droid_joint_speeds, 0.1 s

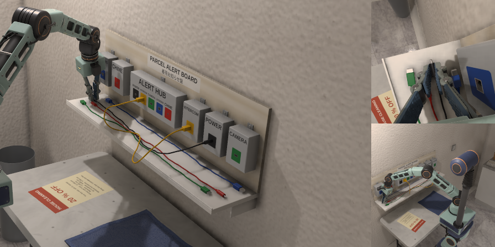R joints -29 47 4 66 3 50 -61, 622 376 25, 20 21 -96, 98 -1 20, 10. Torso joints 408. Base. Camera -378 -1409 835, 58 70 -41, 79 -61 7

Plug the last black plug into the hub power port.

[0.04, -0.27, 0.02, 0.16, 0.00, 0.10, -0.02, 1.00, 0.001, 0.000, 0.000, 0.00]
